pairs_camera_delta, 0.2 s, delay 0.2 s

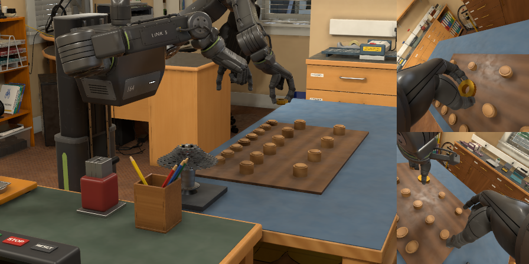R 96 -119 1637, 4 85 53, 99 2 -11, 48, tips 12 -2 105, 12 80 105, 5 37 62, -8 34 55, -18 32 50. L 242 -96 1815, 1 97 25, -87 13 -48, 34, tips 13 -15 104, 20 -61 105, 6 -62 105, -8 -36 47, -18 -35 43. Base. Camera 557, -1 -97 -26

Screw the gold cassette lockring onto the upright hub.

R: position x=-1 y=+0 z=-1 rotation rx=+0.1 ry=+0.0 rz=+0.0 thumb thumb_x=+0 thumb_y=+0 thumb_z=+0 index index_x=+0 index_y=-1 index_z=+0 middle middle_x=+0 middle_y=+0 middle_z=+0 ring ring_x=+0 ring_y=+0 ring_z=+0 little little_x=+0 little_y=+0 little_z=-1 | L: position x=-1 y=+0 z=-1 rotation rx=+0.1 ry=+0.0 rz=-0.1 grip=-15 thumb thumb_x=+0 thumb_y=-12 thumb_z=-2 index index_x=-1 index_y=+5 index_z=-1 middle middle_x=+0 middle_y=+5 middle_z=-1 ring ring_x=+0 ring_y=+1 ring_z=+1 little little_x=+0 little_y=+0 little_z=+0 | base forward=+4 left=-12 turn_left=-11.1
